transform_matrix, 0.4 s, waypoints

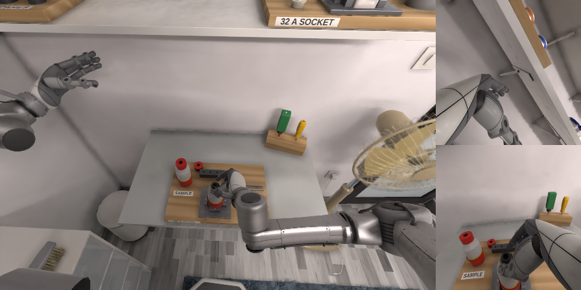R 473 53 181, 17 61 -78, 96 -27 0, 19, tips 14 25 134, 16 76 136, 7 46 77, -11 45 68. L 584 396 541, 43 -90 10, -90 -43 -3, 104, tips 9 10 133, 25 -112 135, 7 -113 135, -11 -113 131. Camera 131 11 817, 64 7 -77, 11 -99 0
right matrix: 0.212 0.963 0.169 0.473 0.747 -0.271 0.607 0.053 0.630 -0.003 -0.777 0.181; gripper: 0.019; thumb: 0.014 0.025 0.134; index: 0.016 0.076 0.136; middle: 0.007 0.046 0.077; ring: -0.011 0.045 0.068
left matrix: -0.072 -0.901 0.429 0.584 0.076 -0.434 -0.898 0.396 0.994 -0.032 0.100 0.541; gripper: 0.104; thumb: 0.009 0.010 0.133; index: 0.025 -0.112 0.135; middle: 0.007 -0.113 0.135; ring: -0.011 -0.113 0.131

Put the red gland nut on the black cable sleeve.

right matrix: 0.212 0.963 0.169 0.473 0.747 -0.271 0.606 0.054 0.630 -0.002 -0.777 0.194; index: 0.016 0.075 0.136; middle: 0.007 0.047 0.080; ring: -0.011 0.043 0.072
left matrix: -0.073 -0.901 0.429 0.584 0.075 -0.433 -0.898 0.396 0.994 -0.033 0.099 0.541
